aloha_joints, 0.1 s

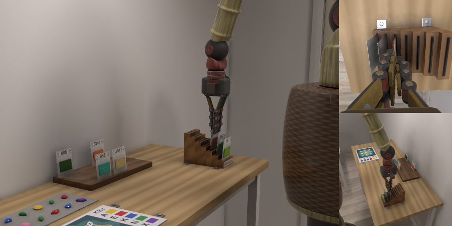R joints 11 23 39 97 -1 20 -107, 517 -95 932, 0 -1 -100, 99 12 0, 0. Torso joints 382. Camera -361 1386 1268, 58 -80 -16, -81 -59 1
[0.191, 0.408, 0.688, 1.687, -0.018, 0.353, -1.869, 0.00, 0.382]

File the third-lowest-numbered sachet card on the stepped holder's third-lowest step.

[0.195, 0.413, 0.687, 1.683, -0.006, 0.356, -1.884, 0.09, 0.382]
